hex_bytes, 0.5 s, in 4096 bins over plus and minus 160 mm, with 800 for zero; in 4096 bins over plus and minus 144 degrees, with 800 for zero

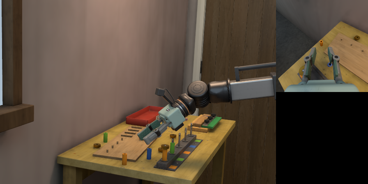R 40 359 1280, -75 58 -31, -38 0 92, 36. Camera 1220, 1 17 99, 100 -4 0

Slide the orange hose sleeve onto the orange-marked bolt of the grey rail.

8A67FCA2A8327FD7DB9EC
